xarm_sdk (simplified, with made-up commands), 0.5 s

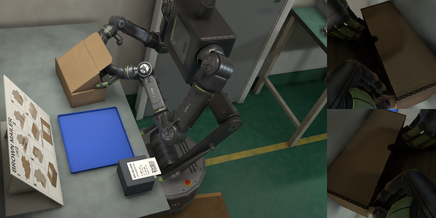R 448 -259 903, 90 -15 -42, 15 99 -2, 0, tips 15 39 124, 21 54 124, 4 55 125, -12 57 122, -28 54 110. L 428 -50 905, 86 28 -42, -31 95 -1, 0, tips 15 -40 123, 21 -54 124, 4 -55 124, -13 -55 122, -28 -54 109. Base. Camera 776 1087 2112, -36 -58 -73, -92 34 19
right.set_servo_cartesian([448.5, -258.9, 902.7, -177.2, 65.2, 173.9])
right.set_gripper_position(3)
right.move_thumb(14.6, 39.2, 123.5)
right.move_index(20.5, 53.6, 124.2)
right.move_middle(3.8, 55.5, 125.0)
right.move_ring(-12.3, 56.5, 121.7)
right.move_little(-27.5, 54.3, 109.6)
left.set_servo_cartesian([428.4, -50.2, 904.5, -179.3, 65.2, -161.2])
left.set_gripper_position(0)
left.move_thumb(14.9, -39.6, 123.0)
left.move_index(20.7, -54.0, 124.3)
left.move_middle(4.4, -55.1, 124.0)
left.move_ring(-13.1, -54.9, 122.0)
left.move_little(-27.9, -53.6, 109.4)
base.move(0.0, 0.0, 0.0)

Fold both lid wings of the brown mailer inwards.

right.set_servo_cartesian([445.3, -260.6, 902.4, -177.5, 64.9, 173.5])
right.set_gripper_position(63)
right.move_thumb(14.7, 36.2, 122.5)
right.move_index(21.5, 55.6, 124.1)
right.move_middle(3.7, 59.5, 125.0)
right.move_ring(-12.3, 60.5, 121.7)
right.move_little(-28.0, 57.8, 109.5)
left.set_servo_cartesian([425.6, -49.8, 903.8, -179.2, 64.9, -161.1])
left.set_gripper_position(43)
left.move_thumb(14.9, -37.6, 123.0)
left.move_index(20.7, -57.0, 124.3)
left.move_middle(4.4, -58.1, 124.0)
left.move_ring(-13.1, -56.9, 122.0)
left.move_little(-27.9, -57.0, 109.4)
base.move(0.1, 0.0, 0.0)
